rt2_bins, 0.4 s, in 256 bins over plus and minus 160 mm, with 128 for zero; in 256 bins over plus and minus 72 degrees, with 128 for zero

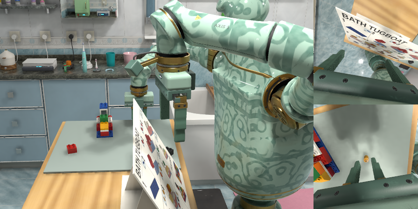R 369 -323 55, 1 -1 -100, -99 14 -1, 30. L 405 295 314, -1 1 -100, 0 -100 -1, 110. Base. Camera 591 967 619, -21 -91 -35, -98 22 0

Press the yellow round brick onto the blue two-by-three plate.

0 127 128 121 128 128 128 186 128 128 128 128 128 128 0 128 128 128
